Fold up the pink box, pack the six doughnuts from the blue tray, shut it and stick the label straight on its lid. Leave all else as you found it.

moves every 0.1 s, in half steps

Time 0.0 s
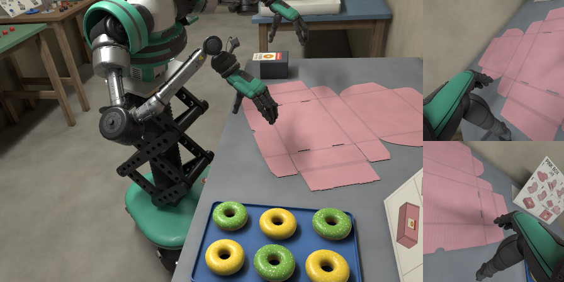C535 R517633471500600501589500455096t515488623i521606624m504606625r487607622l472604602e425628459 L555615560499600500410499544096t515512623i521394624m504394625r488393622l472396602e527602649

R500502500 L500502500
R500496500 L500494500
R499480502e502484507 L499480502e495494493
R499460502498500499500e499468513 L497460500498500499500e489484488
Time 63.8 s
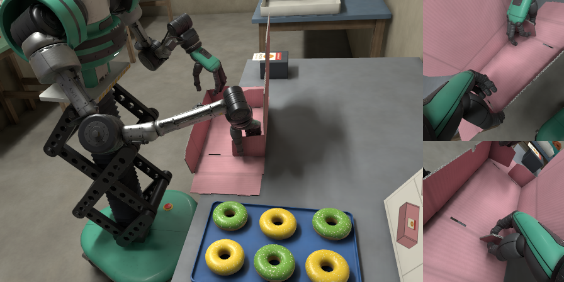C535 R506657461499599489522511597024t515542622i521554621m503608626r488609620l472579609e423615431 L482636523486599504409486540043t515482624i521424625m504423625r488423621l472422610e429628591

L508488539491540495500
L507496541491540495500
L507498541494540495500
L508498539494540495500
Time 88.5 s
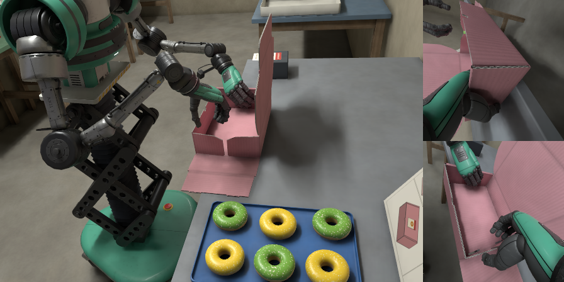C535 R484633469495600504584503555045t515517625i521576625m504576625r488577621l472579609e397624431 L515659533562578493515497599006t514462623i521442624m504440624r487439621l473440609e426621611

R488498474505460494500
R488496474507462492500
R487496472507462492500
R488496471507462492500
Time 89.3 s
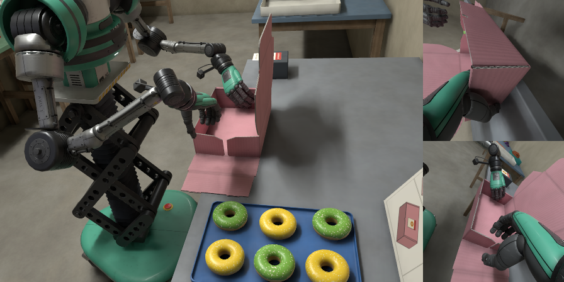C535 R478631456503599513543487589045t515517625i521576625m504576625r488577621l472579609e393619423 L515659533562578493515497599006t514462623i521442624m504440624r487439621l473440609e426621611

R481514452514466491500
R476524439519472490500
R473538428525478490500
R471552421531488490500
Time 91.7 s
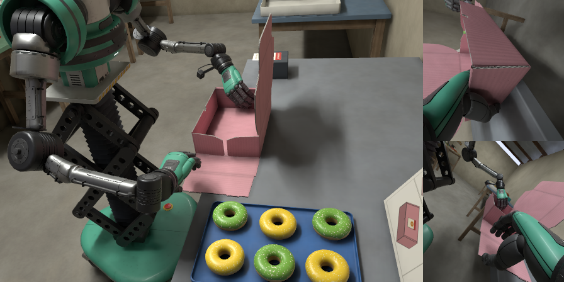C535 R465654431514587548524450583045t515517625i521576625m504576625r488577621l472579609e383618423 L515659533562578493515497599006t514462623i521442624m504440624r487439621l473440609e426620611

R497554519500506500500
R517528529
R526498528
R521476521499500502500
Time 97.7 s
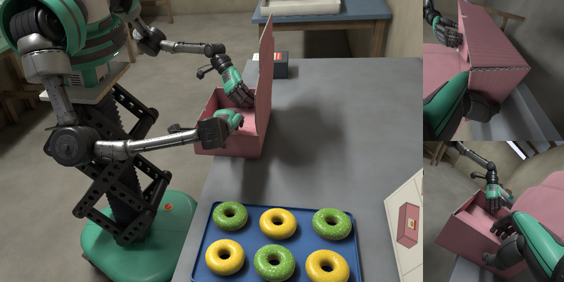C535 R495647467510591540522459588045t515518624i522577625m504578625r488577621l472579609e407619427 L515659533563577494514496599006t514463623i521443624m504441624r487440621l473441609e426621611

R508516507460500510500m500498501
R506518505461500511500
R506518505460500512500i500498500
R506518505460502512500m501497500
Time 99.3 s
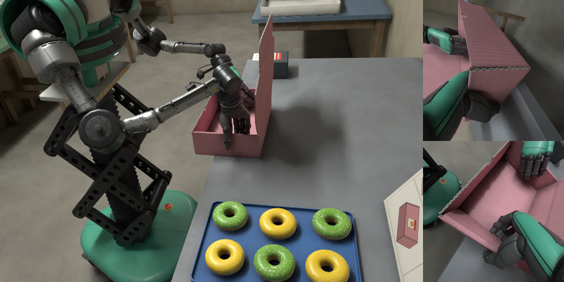C535 R498653467492593465521536591040t515521625i521576625m503576625r488571621l472572609e425611428 L515659533563577494514496599006t514463623i521443624m504441624r487440621l473441609e426621611

R503512497479500506500t501521495i500489498m501495499r500498500
R503510497486500504500t503534488i500482496m501491498r500496499
R501510496489500504500t503536486i499480495m500489497r500495499
R498510496t502532488m500488497r500494499
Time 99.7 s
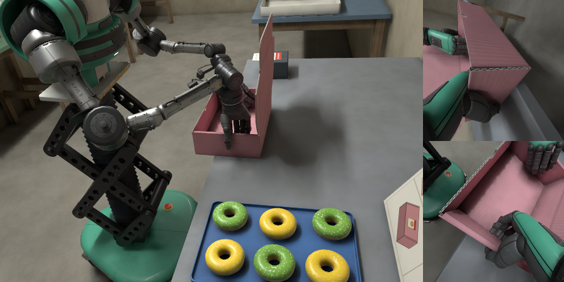C535 R498654465490590457520545587026t516532621i521573625m504574625r488570621l472573609e427610429 L515659533563577494514496599006t514463623i521443624m504441624r487440621l473441609e426621611

R500510500t502525491i499481495m500489497r500494499
R502508501t502524490i500481494m500490497r500494499l500499500
R500506503t503524490i500482494m500491498r500494499l500495500
R500504503i500483495m500492499r500498500
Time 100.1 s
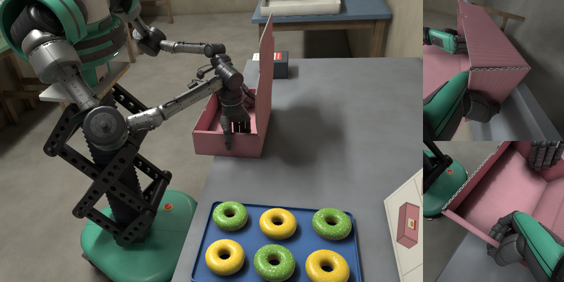C535 R497654463489588455520547586009t516539620i521562623m504564622r488563620l472571609e427610428 L515659533563577494514496599006t514463623i521443624m504441624r487440621l473441609e426621611

R502504504t502524490r500499500l500495500
R502502501i499485495r500499500l500496500
R500502500t502525489m500494498
R500502500i499483494m500493498r500498500
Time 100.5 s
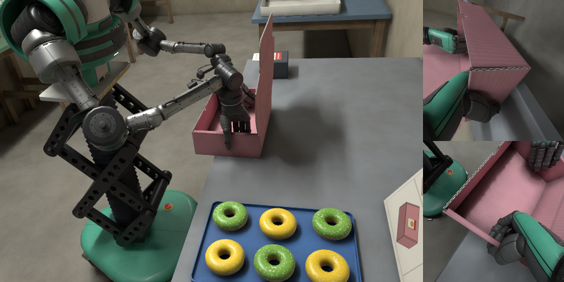C535 R497653463489589455520546586008t516540621i521563624m504564623r488562620l472565609e427610428 L515659533563577494514496599006t514463623i521443624m504441624r487440621l473441609e426621611

R501502498t502523489
hold
Rm501492497r500497499
hold
hold
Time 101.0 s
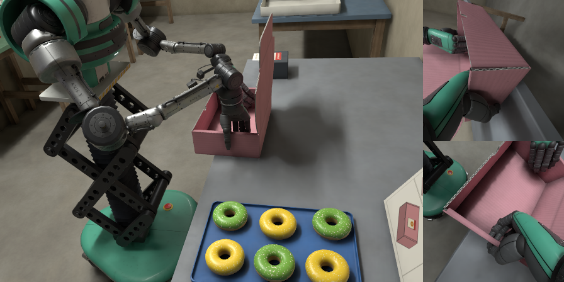C535 R497653463489589455520546587008t516540621i521563624m504564623r487562620l472565609e427610428 L515659533563577493515497599006t514463623i521443624m504441624r487440621l473441609e426621611

R502508501513500498500t501516494i499488496m500493497
R502510504527500494500t500511497i500491498m500494498r501498500
R503512508536500492500t500507498i500493498m500496498
R505512510536500489500t500506498m500499500
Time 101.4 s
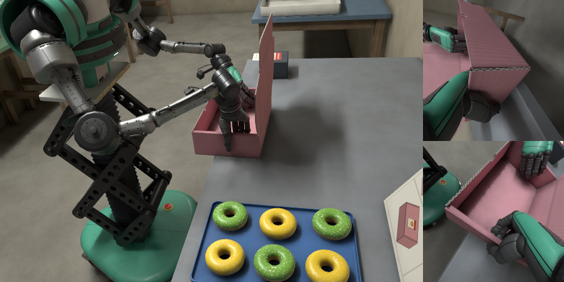C535 R497654464493596473522528594007t515537623i521559623m504560622r488560620l472565609e422612426 L515659533563577494515496599006t514463623i521443624m504441624r487440621l473441609e426621611

R503514505533498484500t500510497i500495499m500499501r500501501l501497500
R500512503528498477500t500511497i500498500m500501502
R498512499526498470500t500511497
R500514497525498469500r500499500l500499500
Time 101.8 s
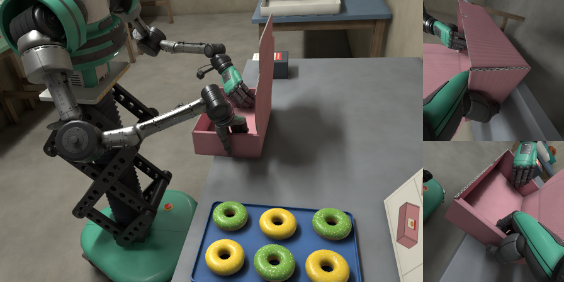C535 R498656464510599492524505597007t515537623i521558623m504561624r488561621l473562609e412614423 L515659533563577494515496599006t514463623i521443624m504441624r487440621l473441609e426621611

R501514498519498466500t501509497
R503512500512498465500l500499500
R504512501503500463500
R507512501495500461500l500499500
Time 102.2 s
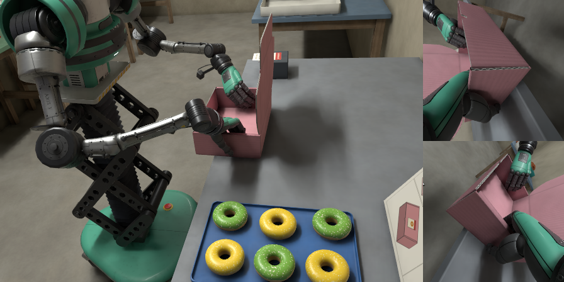C535 R499657463534594498523494597007t515538623i521559624m504561624r488560621l473561609e401616421 L515659533563577494514496599006t514463623i521443624m504441624r487440621l473441609e426621611

R509510502490502460500t500507498 Lm500501500
R510508501490502460500 Lt502489497
R510506501492502461500t500506499i500498500r500498499
R508504499492502464500l500498499
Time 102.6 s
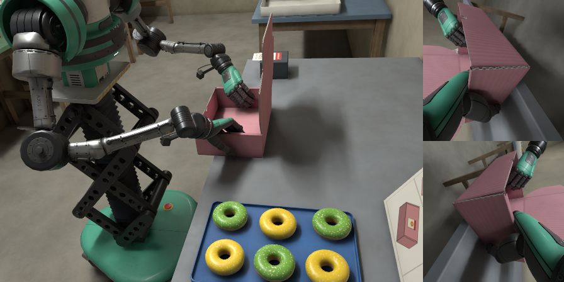C535 R501657463557582492523493597007t516538623i521559624m504561624r488560621l473561609e391618421 L515659533563577494514496599006t514464624i521444624m504442624r487440621l473441609e426621611

R506510500494502476500
R503520500t499507497i500497499m500499500r500499500l500499500
R503528500
R503532500t500510497
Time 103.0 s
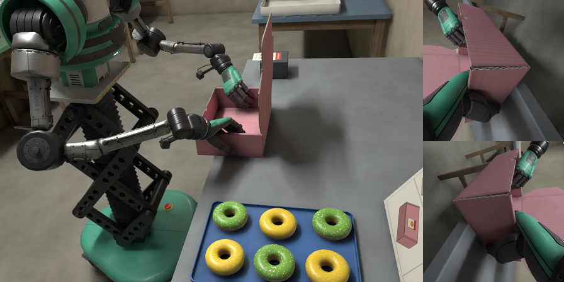C535 R501657463561578491524493597007t515538623i521558624m504560624r488560621l473561609e388618422 L515659533563577494514496599006t514464624i521444624m504442625r487440621l473441609e426621611

hold
hold
hold
R501518498e488506508 L500514500
R503508497 L501506498
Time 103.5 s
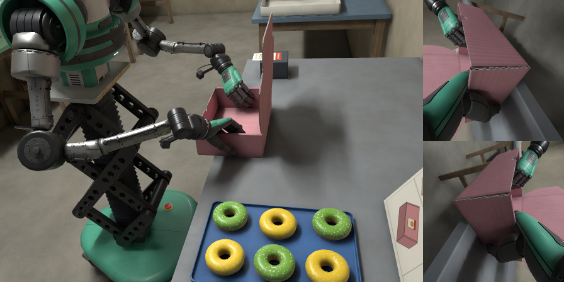C535 R501657463561579490524494597006t515539623i521559624m504560624r488560621l473561609e388618422 L515659533563578495514496599006t514464624i521443624m504442625r487440621l473441609e426621611

R513506482 L513504482
R526506462 L525506463
R539506441i499496499 L537506442
R545506431 L545506431e543514436
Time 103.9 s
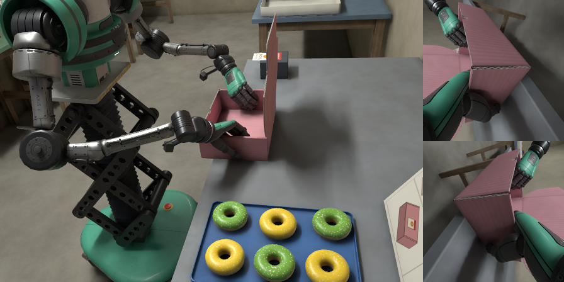C535 R505657457561578490524494597006t516539623i521559624m504561624r488561622l473561609e391617421 L519659527564577494514496599006t514464624i521443624m504442625r487440621l473441609e430623606

R549506426 L549506426e548512430
R550508425501502496500 L548506425498504499500i499505499m500502499e547506432
R543508436t499510496m500499500 L544506435498504499500
R533508447 L533504447
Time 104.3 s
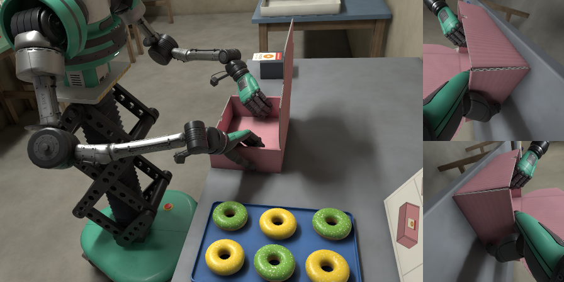C535 R514657443562578489525494597006t516538624i521559624m504560624r488560621l473560609e398615419 L528659513563577493516496599006t515463624i521443625m504442624r487440621l473441609e440624592

R522508469 L519504469
R510508485t498510497m500499500 Lt501489496
hold
hold
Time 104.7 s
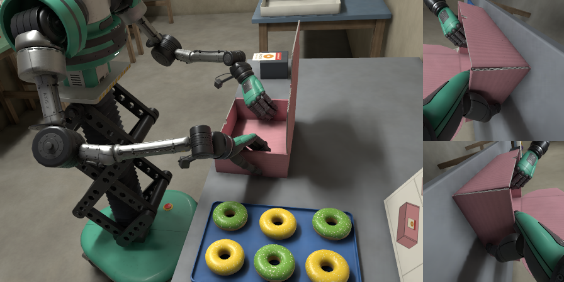C535 R516657439562578489525494597006t516538624i521559624m504560624r488560621l473560609e400615419 L531659509563577493516496599006t514463624i521443625m504442624r487440621l473441609e443623588

R501502498500500500500t498510496i500496499
hold
Rm500498499
R502504501i500495498
hold
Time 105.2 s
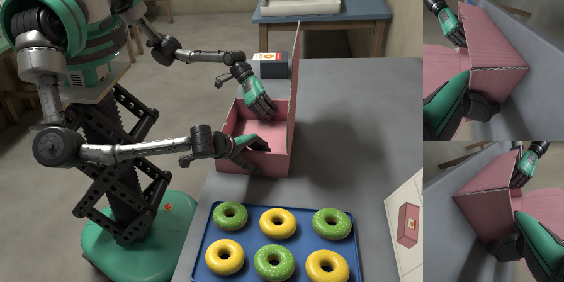C535 R516657439561578489525494597006t516538623i521558624m504560624r488560621l473561609e401615419 L531659509563577493516496599006t514463624i521443625m504442624r487440621l473441609e443623588

Rt499507498i500497499m500499500r500499500 Lt500492498i500503499m500501500
Rt500502499i500499500r500499500 Lt500498500i500501500m500501500
Rt500499500i500501500m500501500r500501500l500501500 Lt500501500i500499500m500499500r500499500l500499500
Rt500499500i500502500m500502500r500502500l500502500 Lt500501500i500498500m500498500r500498500l500498500
R500504500t500499500i500503500m500503500r500503500l500503500 Lt500501500i500498500m500497500r500497500l500497500
Rt500498500i500503500m500503500r500503500l500503500 Lt500502500i500497500m500497500r500497500l500497500
